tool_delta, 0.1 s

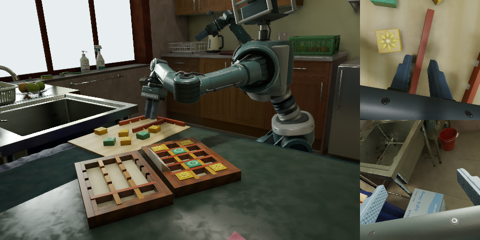R 102 40 1704, -85 51 10, 18 11 98, 110. L -140 332 1141, -23 95 -23, -70 0 71, 26. Base. Camera 391, -1 30 95, 100 4 0

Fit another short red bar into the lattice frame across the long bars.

R500500500 L501500518500500500496 B500500500
